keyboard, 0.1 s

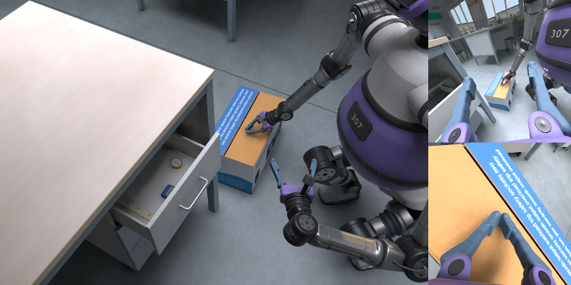R 115 1476 1213, -77 64 1, -20 -26 95, 0. L 194 945 646, 5 7 100, 100 0 -5, 100. Camera 1747, -3 79 61, 100 3 0

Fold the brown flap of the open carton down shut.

R> a7 r8 s7 q2
